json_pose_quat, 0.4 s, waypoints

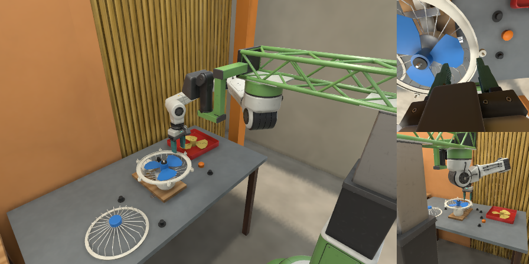R 718 112 214, 0 0 -100, 8 -100 0, 52. Base. Camera -91 765 873, 62 -62 -48, -71 -71 -1
{"arm": {"position": [0.718, 0.112, 0.214], "rotation": [0.002, -0.999, -0.040, -0.002], "gripper": 0.052}, "base": [0.000, 0.000, 0.000]}

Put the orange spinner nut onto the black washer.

{"arm": {"position": [0.718, -0.011, 0.182], "rotation": [0.000, -1.000, 0.002, 0.000]}}
